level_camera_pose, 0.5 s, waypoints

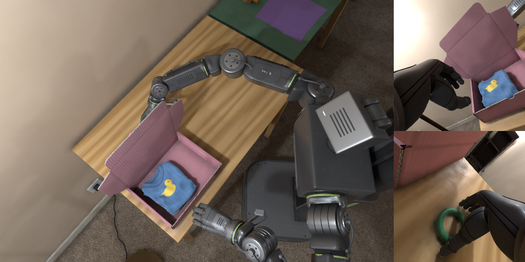R -224 1101 500, 0 100 0, -56 0 -83, 81, tips 12 -10 103, 18 87 105, 3 90 105, -11 90 102, -23 88 86. L -9 874 109, -37 91 21, 79 42 -45, 27, tips 13 -20 105, 18 -59 105, 3 -59 105, -11 -60 102, -23 -60 92. Base. Camera 1116, -4 92 40, 100 4 0
R444775375500600500444500417081t500500500i500500500m500500500r500500500l500500500 L498719277463591521579542455027t500500500i500500500m500500500r500500500l500500500 B500500500

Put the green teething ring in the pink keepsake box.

R444776375500600500444500417073t501510502i500495501m500496500r500493500l500495503 L498719277463591520579542455027l500501500
